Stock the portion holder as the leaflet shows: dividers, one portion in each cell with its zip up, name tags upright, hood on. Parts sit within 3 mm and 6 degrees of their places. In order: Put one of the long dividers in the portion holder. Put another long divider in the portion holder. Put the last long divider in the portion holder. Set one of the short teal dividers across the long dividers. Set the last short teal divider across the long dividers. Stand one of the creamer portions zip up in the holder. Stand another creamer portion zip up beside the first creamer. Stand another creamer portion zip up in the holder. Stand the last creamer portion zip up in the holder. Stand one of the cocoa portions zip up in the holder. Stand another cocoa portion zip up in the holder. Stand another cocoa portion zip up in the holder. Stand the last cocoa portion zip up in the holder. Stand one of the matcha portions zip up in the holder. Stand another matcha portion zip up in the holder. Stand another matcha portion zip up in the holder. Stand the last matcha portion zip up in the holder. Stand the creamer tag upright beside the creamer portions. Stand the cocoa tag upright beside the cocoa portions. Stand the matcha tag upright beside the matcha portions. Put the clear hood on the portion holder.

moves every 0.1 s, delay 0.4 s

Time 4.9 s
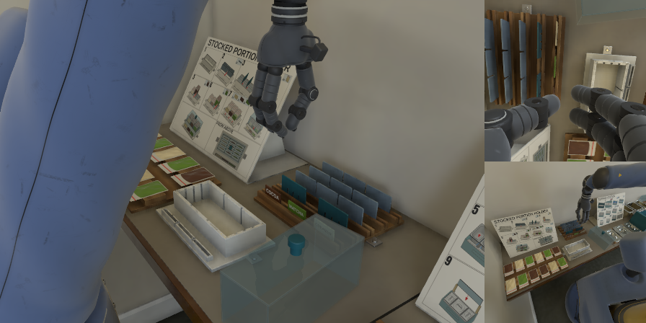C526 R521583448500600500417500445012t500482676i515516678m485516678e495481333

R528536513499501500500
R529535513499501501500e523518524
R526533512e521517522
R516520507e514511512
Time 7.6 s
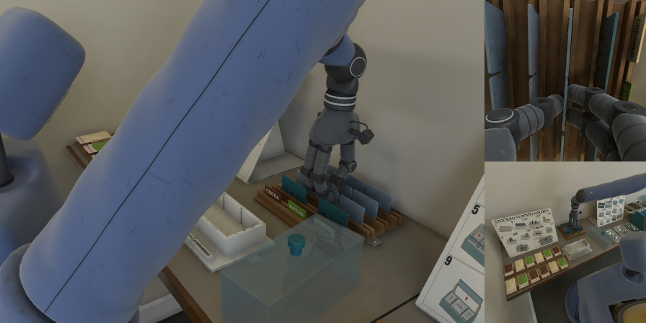C526 R544622459495600497416494445000t500488677i515510679m485510679e520499354

R489465499t500513494e480485495
R478470496
R463480493499500499500
R453490491498500500500
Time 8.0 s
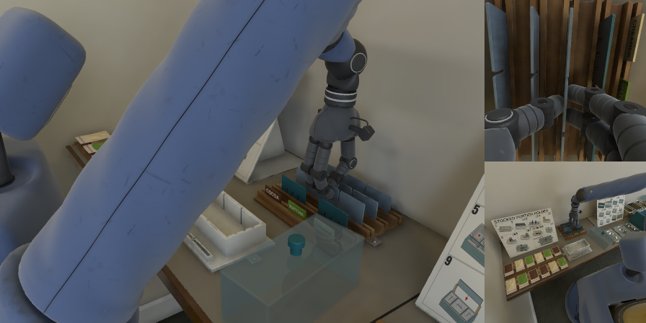C526 R544617459495600497416495445000t500489676i515509678m485509678e516496352

R449495490497500500500
R448498490497501500500e492494492
R448499491e493495493
R448499491498500501500e494496494
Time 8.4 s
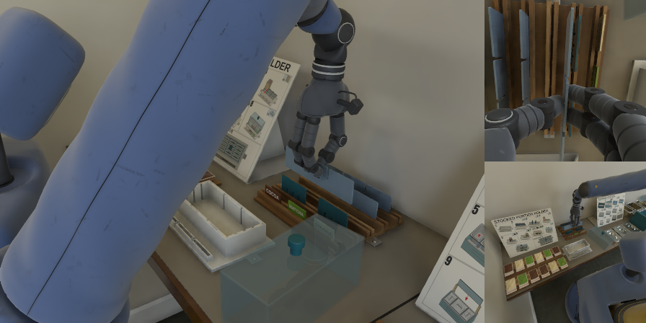C526 R532606456496600497416495445000t500489676i515509678m485509678e509490347

R448499490497500501500e495497496
R453503491e499499498
R465510494498501501500
R478512496
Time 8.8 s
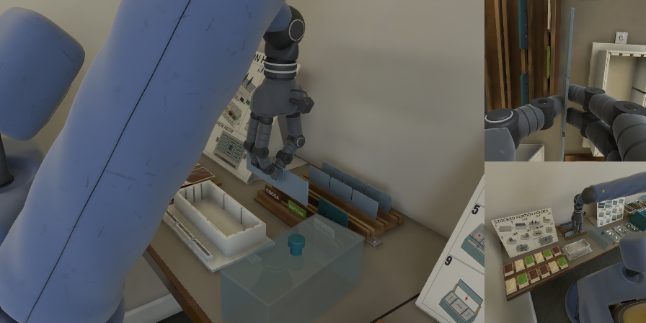C526 R510605451497600494416494446000t500489676i515509678m485509678e505487344

R490507499
hold
hold
hold
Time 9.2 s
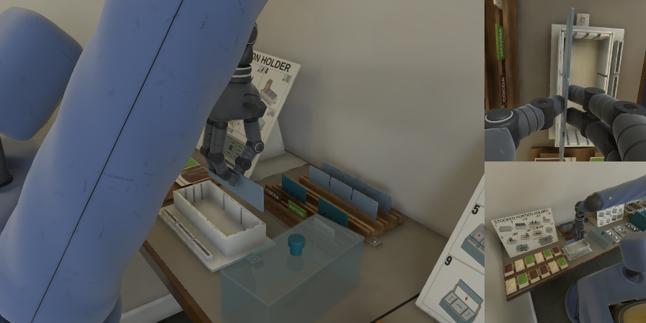C526 R492608448497600491416493447000t500489676i515509678m485509678e505487344

R498501501500499500500
R497504501501498500500
R497507501
R498508501
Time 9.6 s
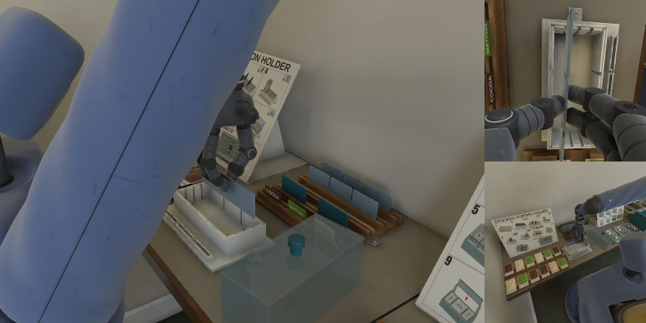C526 R491609447496600491416492447000t500489676i515509678m485509678e505488344

R498506503
R497503504
R497504503
R498507501
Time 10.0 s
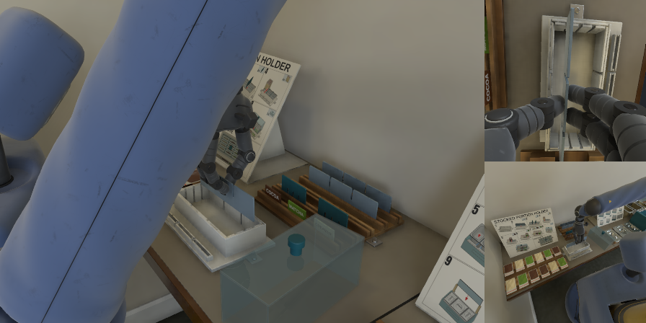C526 R490612447496600492417492445000t500489676i515509678m485509678e507489345

R499509500502500501500
R500508499503500502500
R500506499503500502500
R500505499503500501500
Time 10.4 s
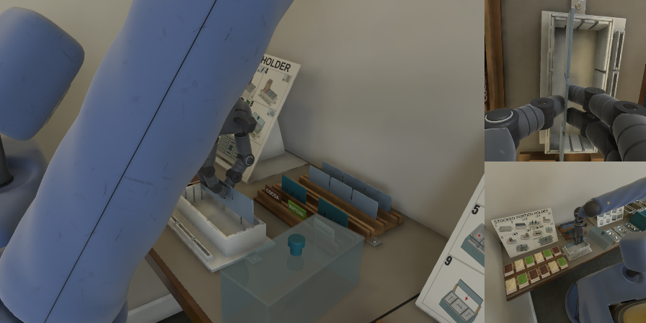C526 R490614448496600492416492446000t500489676i515509678m485509678e508490346

hold
hold
hold
hold
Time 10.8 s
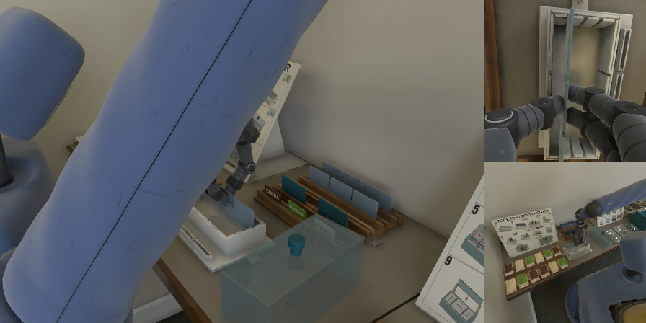C526 R490618448494600496417493445000t500489676i515509678m485509678e514493343

hold
R499499500
hold
hold
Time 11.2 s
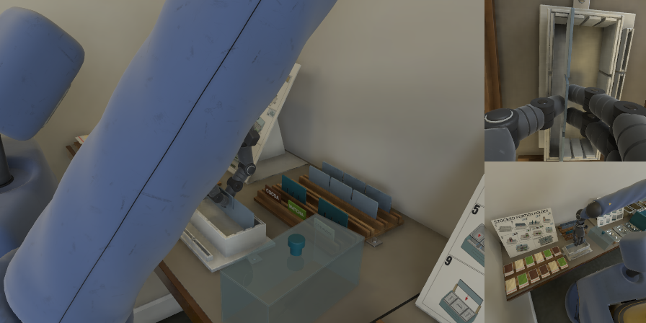C526 R490618447494600497417493445000t500489676i515509678m485509678e514493343

Rt500510496i500491497m500491497
Rt500503499i500497499m500497499
Rt500499500i500501500m500501500
Rt500498500i500502500m500502500
Rt500497499i500503499m500503499
Rt500496499i500504499m500504499
Rt500495500i500505500m500505500
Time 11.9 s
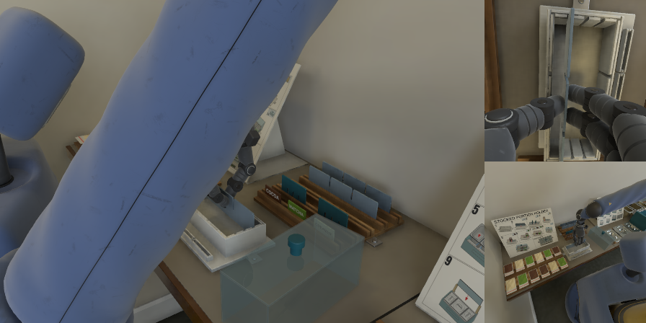C526 R490618447494600497417493445000t500488676i515510679m485510679e514493343

Rt500497500
Rt500499501
R499499500
R499496500t500500501
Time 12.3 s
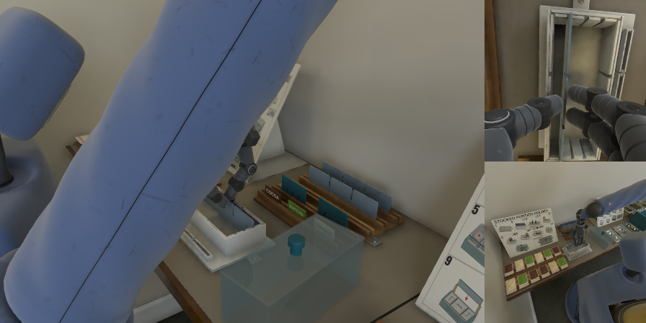C526 R490618447494600497417493445006t500484676i515513678m485513678e514493343

R499487501e493495495
R502479502e489492493
R519484505e493495496
R537494510500500499500
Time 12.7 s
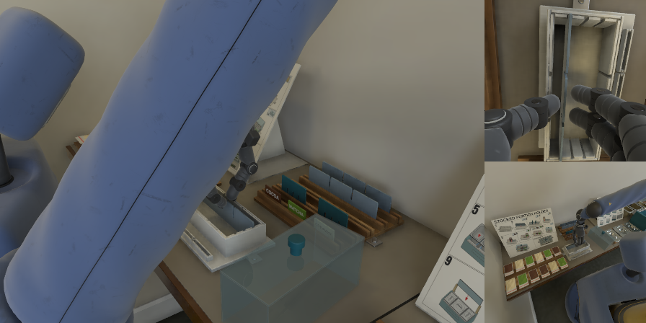C526 R490618447494600497417493445011t500482677i515516678m485516678e514493342

R546500513
R547500513501500498500
R546499512e501502509
R545499512501500497500e500501511
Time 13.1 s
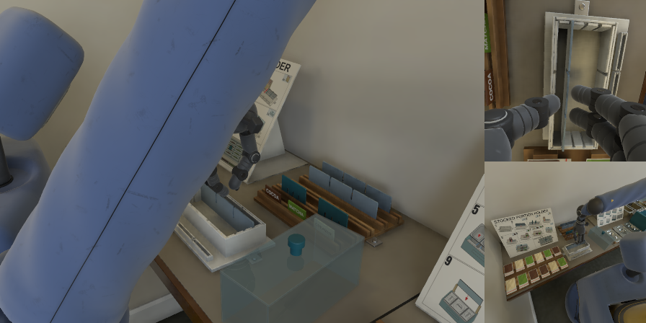C526 R496611448494600497417493445011t500482677i515516678m485516678e511491341

R546500513501500497500e502503513
R547500513e504505514
R547500512501500498500e504505515
R546500512501500497500
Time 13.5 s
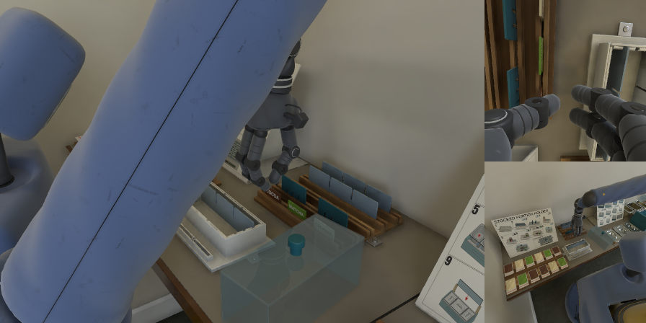C526 R517612454495600498417494445011t500482677i515516678m485516678e512492345

R546499513501500497500
R542499512501500497500
R526500507
R509500503
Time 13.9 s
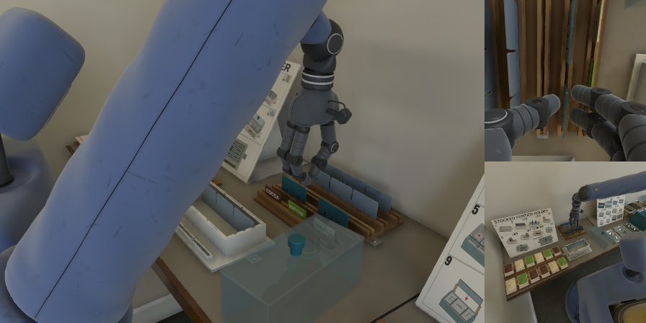C526 R538612459497600499417497445011t500482677i515516678m485516678e514494352

hold
hold
R498499501
hold
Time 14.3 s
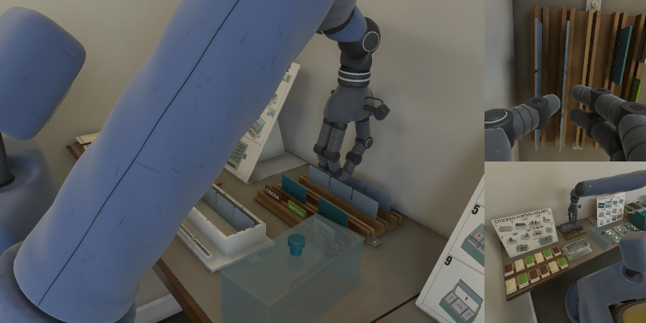C526 R553612463499600500417499445011t500482677i515516678m485516678e516497356

hold
R498499501
hold
hold
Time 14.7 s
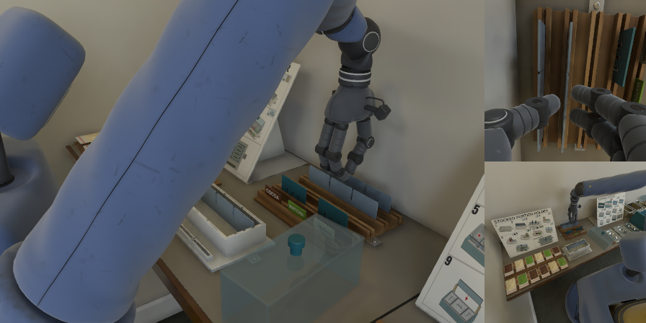C526 R553612463500600500417500445011t500482677i515516678m485516678e515496356

hold
R498508501
R497517500
R498518500
R498514500t500505500i500495500m500495500
R498510501t500506500e504504502
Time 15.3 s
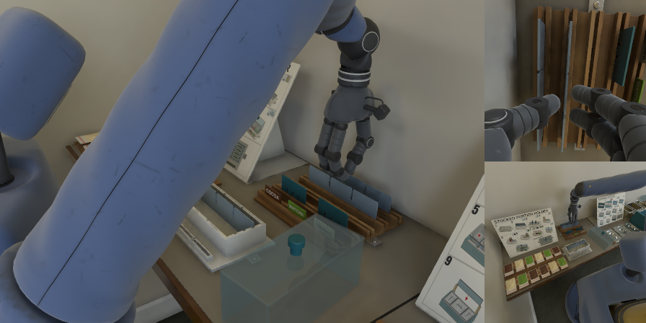C526 R552612463500600500417500445011t500482677i515516678m485516678e516497356

R499506501t500506500i500494500m500494500
R499502501t500506500i500494500m500494500
Rt500503499i500498499m500498499
Rt500507496i500495497m500495497
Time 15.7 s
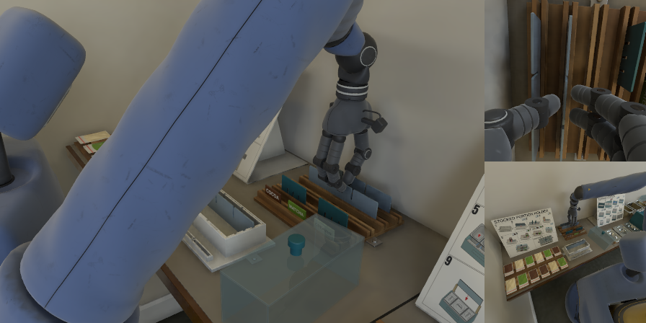C526 R552620463500600500417499445008t500484677i515514678m485514678e519499357

Rt500513493i500491495m500491495
Rt500514493i500489495m500489495
hold
R499498500
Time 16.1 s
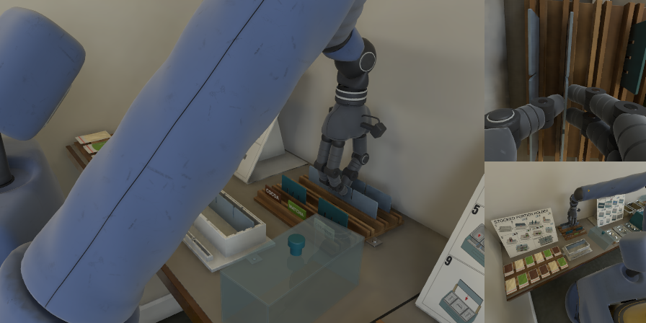C526 R552621463500600500417500445000t500488677i515511679m485511679e519500357

hold
hold
hold
R499486500
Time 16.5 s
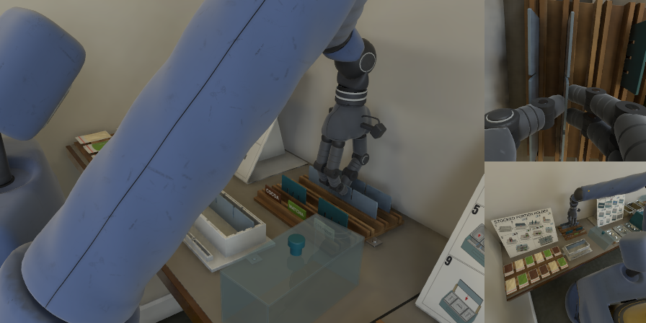C526 R552621463500600500417500445000t500490676i515510678m485510678e519500357

R498473500
R492466499
R485469497
R472476493
R460484489499500501500e486488485
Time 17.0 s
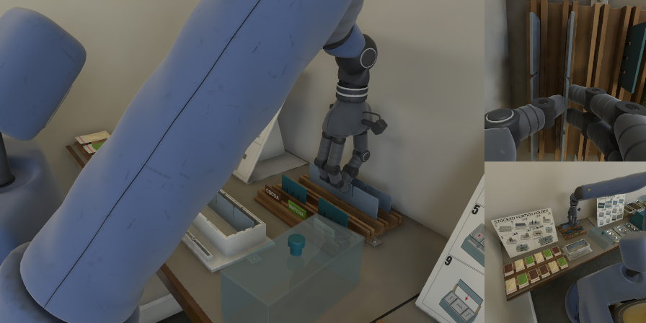C526 R552615463500600500417500445000t500490676i515510678m485510678e517497356

R454491487498500501500
R451496487497500501500
R452499487
R452499487498500502500e495495489
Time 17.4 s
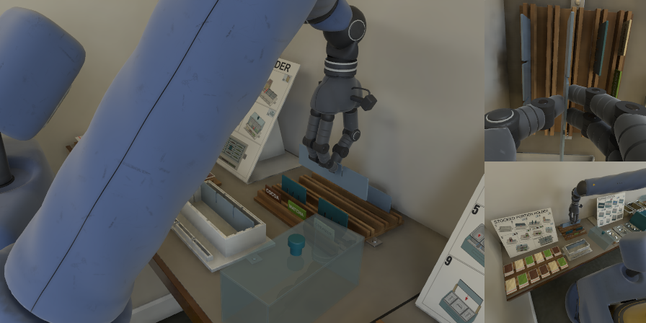C526 R541605460500600500417500445000t500490676i515510678m485510678e510492350

R451499487497500502500
R451499487
R451499487497500502500
R451499486e497498493
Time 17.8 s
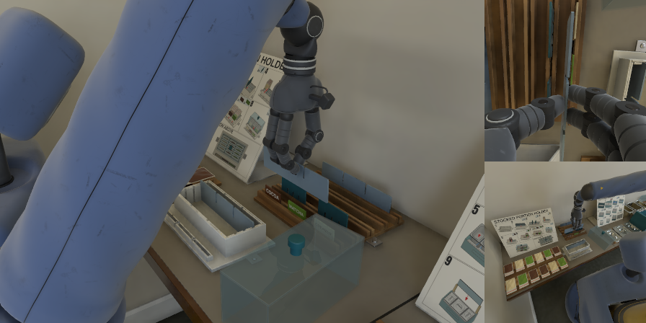C526 R520604453499600497417498445000t500490676i515510678m485510678e506488344

R451499487497500502500e496498494
R453500488e499499496
R464507491498500502500e505502500
R476513494
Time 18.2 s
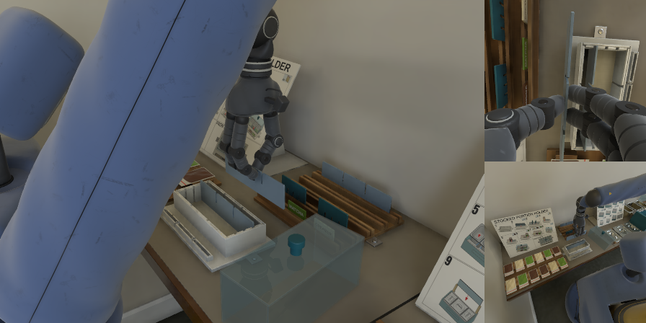C526 R499604447498600494416495445000t500490676i515510678m485510678e504486340

R488510497
hold
R498499501
hold
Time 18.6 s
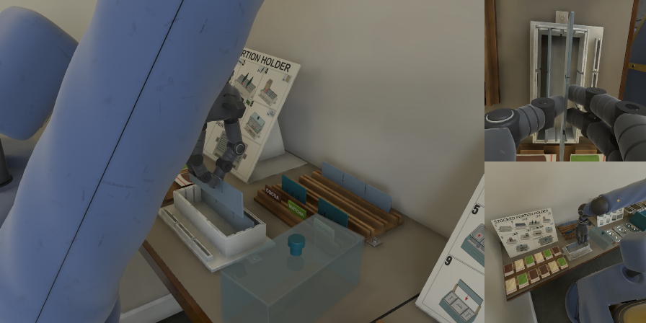C526 R484607442497600492417493445000t500490676i515510678m485510678e504486339

hold
hold
hold
R499500501
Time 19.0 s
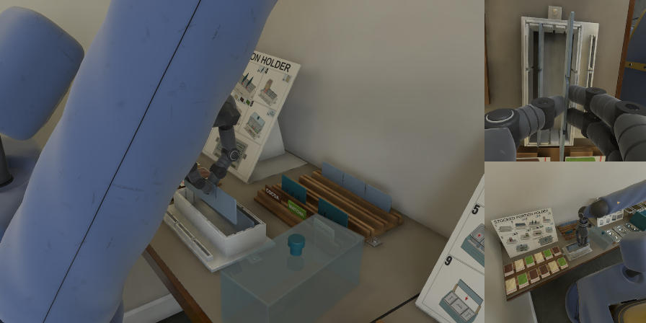C526 R483608442496600491417492445000t500490676i515510678m485510678e505487339

hold
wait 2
R499502500500500499500
R499504500500500498500
R499506500
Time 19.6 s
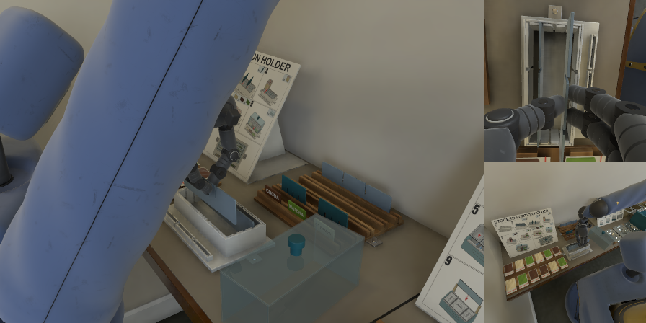C526 R483608442496600491417492445000t500490676i515510678m485510678e505487340

R498507501
R498506503
R497504504
R497504502
R498507501501500500500
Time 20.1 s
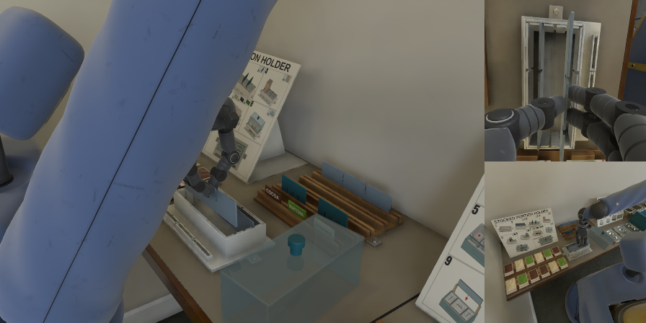C526 R483610442497600491417493445000t500490676i515510678m485510678e506488341

R500509500502500501500
R500509499503500502500
R500509498503500502500
R500508499503500501500
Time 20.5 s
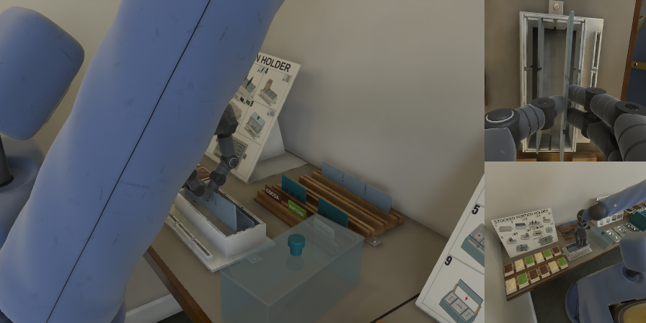C526 R482613443498600492416493445000t500490676i515510677m485510678e507489343

R500505500
R499501500
hold
hold
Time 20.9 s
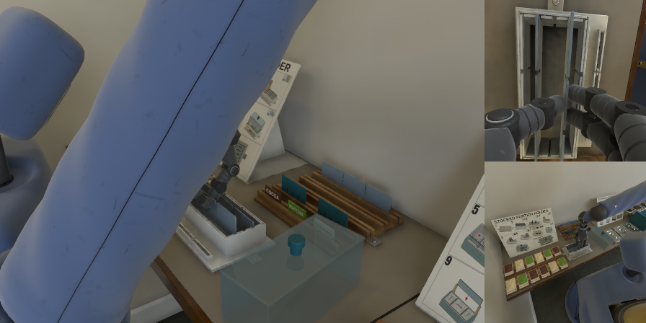C526 R483617442495600495417493445000t500490676i515510677m485510677e513492340

Rt500510496i500492497m500492497
Rt500503499i500497499m500497499
Rt500499500i500501500m500501500
Rt500498500i500502500m500502500
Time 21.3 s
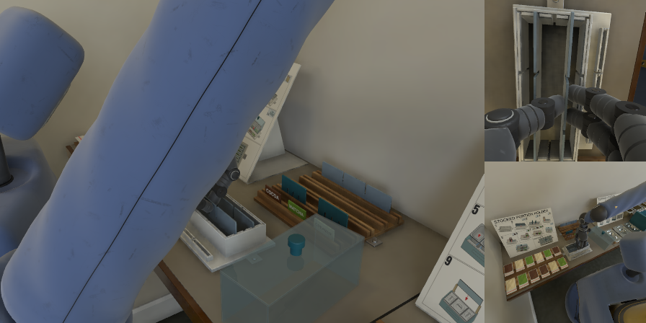C526 R483618442495600496417494445000t500490676i515510677m485510677e514492340

Rt500497500i500503500m500503500
R499499501t500496500i500504500m500504500
hold
Rt500497500
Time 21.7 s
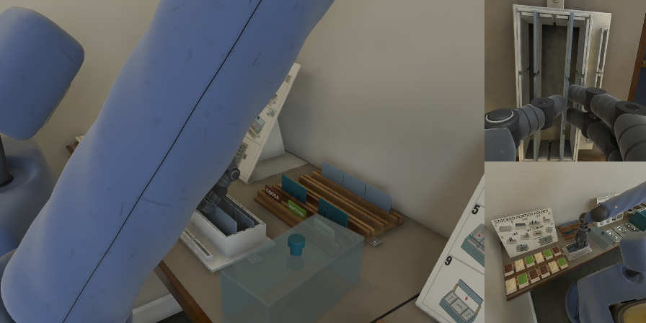C526 R483618442495600496417494445001t500488677i515511678m485511678e514492340

Rt500498500m500502500
Ri500501500
Rt500499500
hold
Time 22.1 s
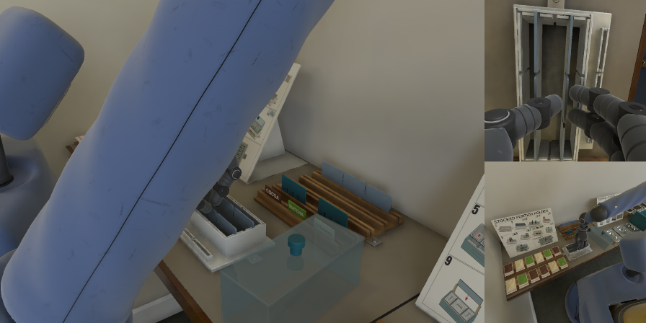C526 R483618442495600496417494445008t500484677i515515678m485515678e514492340

R499496501
R499486501e494496493
R502479501e490493490
R520485507501500498500e492494494
R539495514503500496500e496498501
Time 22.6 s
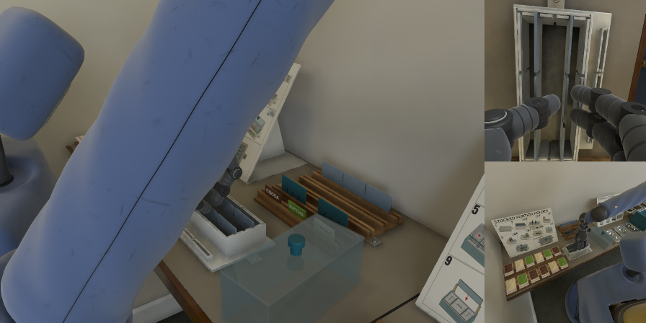C526 R483617442495600496417494445011t500482677i515516678m485516678e513492340

R548499517503500495500e499500504
R549499517503500494500e500500505
R549499516504500494500e500501507
R549500516504500494500e501501507
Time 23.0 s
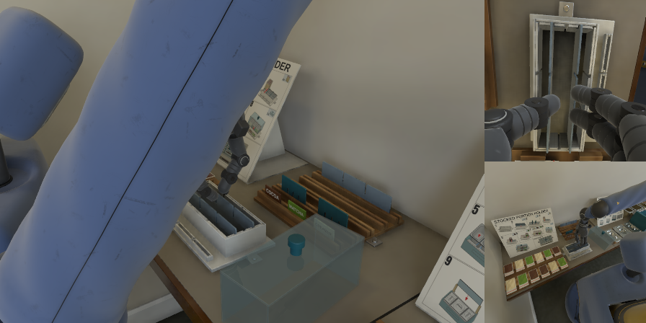C526 R492612445497600499417497445011t500482677i515516678m485517678e510490337

R549500517504500493500
R549499517504500493500
R549499517504501493500
R550500517504501493500e505505511
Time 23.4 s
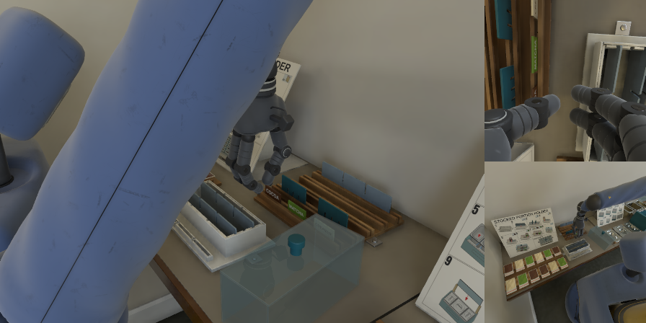C526 R514612452504600503417505445012t500482677i515516678m485517678e510490340

R549500517503500493500e504505512
R549500517504500493500e507507512
R549500516504500493500e510508511
R546500515504500494500e510508511
